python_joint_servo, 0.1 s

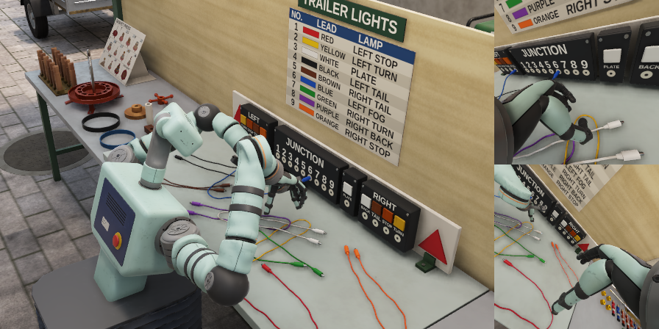R joints -67 92 146 114 164 -131 79, 310 -386 1141, 0 0 -100, 100 0 0, 81, tips 13 -10 103, 18 89 104, 3 90 105. L joints 140 20 -103 85 -127 88 -53, 587 -125 896, 31 -38 -87, -72 -69 4, 23, tips 14 -15 90, 14 -64 92, 5 -37 63. Torso joints 98. Base. Camera -393 -1303 1918, 47 73 -50, 84 -54 0
right.servo_j([-1.167, 1.604, 2.548, 1.982, 2.860, -2.278, 1.383])
right.gripper.move(0.081)
right.move_thumb(0.013, -0.010, 0.103)
right.move_index(0.018, 0.089, 0.104)
right.move_middle(0.003, 0.090, 0.105)
left.servo_j([2.449, 0.341, -1.803, 1.492, -2.225, 1.538, -0.918])
left.gripper.move(0.023)
left.move_thumb(0.014, -0.015, 0.090)
left.move_index(0.014, -0.064, 0.092)
left.move_middle(0.005, -0.037, 0.063)
torso.move(0.098)
base.move(0.000, 0.000, 0.000)

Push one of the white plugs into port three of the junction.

left.servo_j([2.418, 0.274, -1.797, 1.512, -2.287, 1.459, -0.894])
left.gripper.move(0.022)
